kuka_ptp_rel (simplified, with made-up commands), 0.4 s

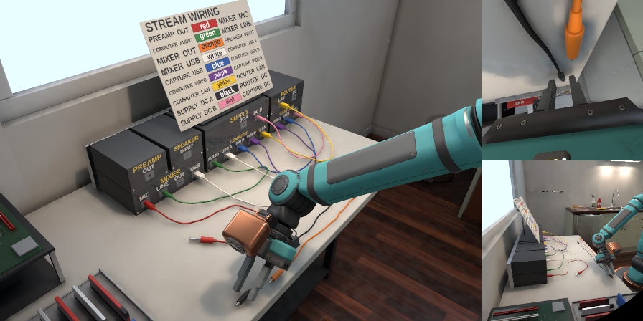R joints -13 -1 129 60 62 -118, 530 279 23, -7 76 -64, -100 -9 0, 26. Camera 201 656 677, 56 -62 -56, -74 -67 0

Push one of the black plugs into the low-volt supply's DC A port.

PTP_REL {A1 0.08, A2 0.24, A3 0.17, A4 0.17, A5 -0.15, A6 -0.44}
